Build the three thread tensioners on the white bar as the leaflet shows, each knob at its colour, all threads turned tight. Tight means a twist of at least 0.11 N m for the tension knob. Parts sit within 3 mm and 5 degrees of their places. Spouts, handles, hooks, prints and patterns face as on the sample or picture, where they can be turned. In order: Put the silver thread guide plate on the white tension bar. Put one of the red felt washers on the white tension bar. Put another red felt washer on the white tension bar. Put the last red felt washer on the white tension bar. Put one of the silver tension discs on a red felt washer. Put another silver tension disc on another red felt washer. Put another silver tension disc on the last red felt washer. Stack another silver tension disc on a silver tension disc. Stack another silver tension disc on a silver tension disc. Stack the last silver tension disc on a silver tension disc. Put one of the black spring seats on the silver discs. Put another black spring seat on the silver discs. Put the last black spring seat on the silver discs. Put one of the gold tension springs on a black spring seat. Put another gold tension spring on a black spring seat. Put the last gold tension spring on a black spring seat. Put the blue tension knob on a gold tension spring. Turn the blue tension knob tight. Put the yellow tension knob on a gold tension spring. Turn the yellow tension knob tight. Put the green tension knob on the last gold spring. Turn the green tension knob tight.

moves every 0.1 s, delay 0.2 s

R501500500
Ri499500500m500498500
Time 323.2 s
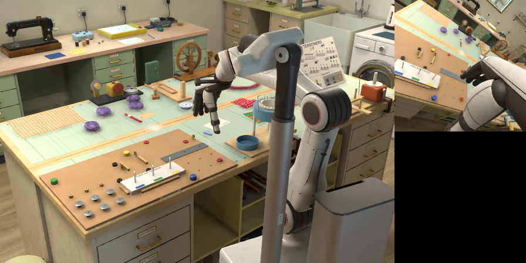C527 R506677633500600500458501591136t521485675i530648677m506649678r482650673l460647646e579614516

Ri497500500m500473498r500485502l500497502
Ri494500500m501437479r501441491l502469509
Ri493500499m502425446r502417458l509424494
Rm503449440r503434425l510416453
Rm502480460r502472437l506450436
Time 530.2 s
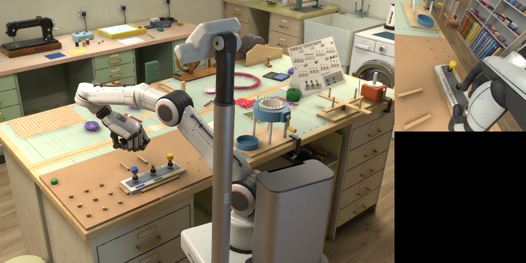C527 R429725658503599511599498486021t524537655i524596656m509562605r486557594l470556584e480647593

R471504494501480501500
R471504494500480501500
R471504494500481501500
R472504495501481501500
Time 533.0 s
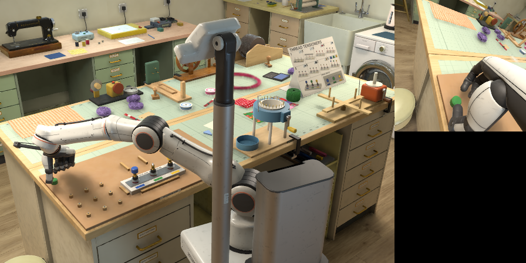C527 R353749644488599500503500600021t524537655i524596656m509562605r486557594l470556584e462664579

hold
R502498500
hold
R502498500
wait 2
R501503499
R501507499
R502512499
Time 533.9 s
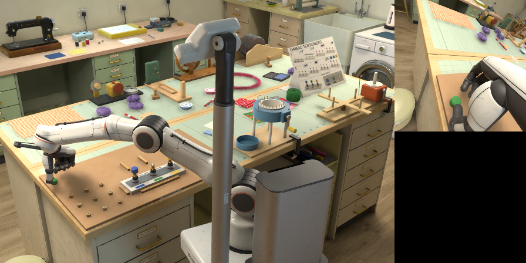C527 R354749645488599500503500600021t524537655i524596656m509562605r486557594l470556584e462664579

R502514500
R502511500
R501505500
R501501499
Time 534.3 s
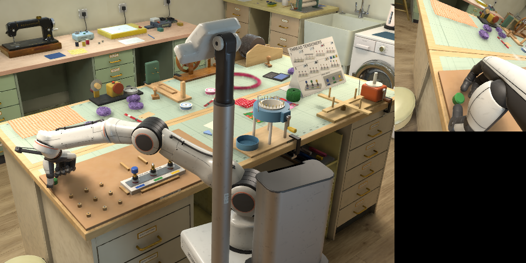C527 R354754645488599500503500600021t524537655i524596656m509562605r486557594l470556584e462665579

hold
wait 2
Rt501505500i501495500
hold
Ri500495500
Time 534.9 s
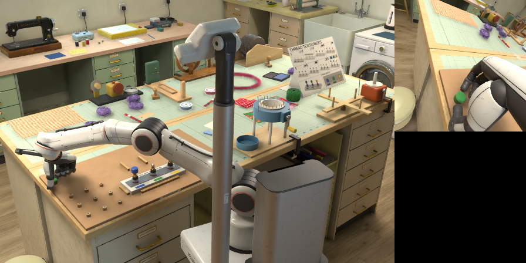C527 R354755645488599500503500600021t524537655i524596656m509562605r486557594l470556584e461666579

Rt500502500i500495500
Ri501495500
Rt500502500i501495500
Rt500500499i500498499
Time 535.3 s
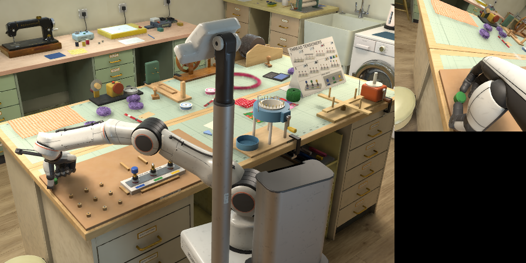C527 R354755645488599500503500600013t525542655i525590657m509562605r486557594l470556584e461666579

Rt500505498i500495497m500500497r500500496l500500497
Rt500509496i501491495m500500495l501500496
Rt501510496r500500496l501501496
R502497500t502511496i502490496m500500495r500500496l501501496
